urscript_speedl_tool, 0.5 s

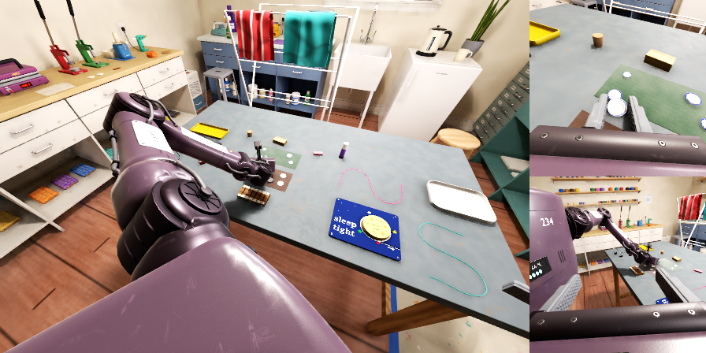R 279 270 16, -76 7 65, 65 -1 76, 110. L -18 537 632, 0 43 90, 100 0 0, 30. Camera 552, 0 72 70, 100 0 0

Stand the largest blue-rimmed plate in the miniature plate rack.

speedl(in_tool([0.000, 0.000, 0.001, 0.00, 0.00, 0.00]), a=5) # right
rq_move(0) # right
speedl(in_tool([0.046, -0.037, -0.036, 0.00, -0.63, -0.01]), a=5) # left
rq_move(189) # left
